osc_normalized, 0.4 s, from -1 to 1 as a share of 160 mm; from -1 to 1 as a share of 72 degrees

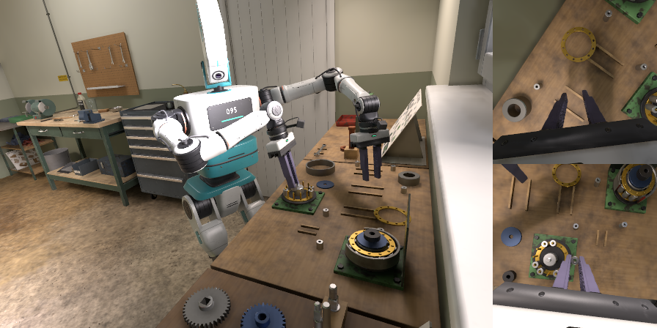R 440 39 916, 22 10 -97, 43 -90 1, 19. L 558 313 882, 14 -6 -99, -32 -95 1, 38. Base. Camera 1135 -564 1363, -80 48 -36, 56 82 -12

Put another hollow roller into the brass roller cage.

[-0.101, 0.076, 0.020, 0.004, -0.002, -0.002, 1.00, 0.351, 0.469, -0.069, -0.012, -0.054, 0.089, 0.41, 0.000, 0.000, 0.000]
